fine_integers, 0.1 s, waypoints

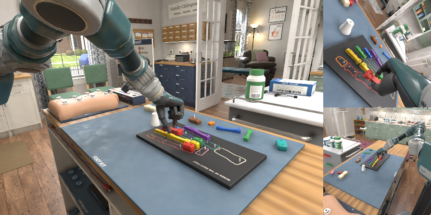R 153 -545 90, -16 -19 -97, 76 -65 0, 7, tips 16 30 124, 16 59 125, 7 45 63, -10 42 56, -22 41 51. Base. Camera -478 -523 362, 95 2 -30, 1 -100 -4
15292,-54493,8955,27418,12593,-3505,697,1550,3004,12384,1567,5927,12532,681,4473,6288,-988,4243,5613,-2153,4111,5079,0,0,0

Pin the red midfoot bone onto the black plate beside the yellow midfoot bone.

15326,-54621,5972,27313,12760,-3583,0,1611,4322,12027,1750,4713,12082,677,4478,6285,-1001,4269,5602,-2113,4113,5072,-2,27,-2
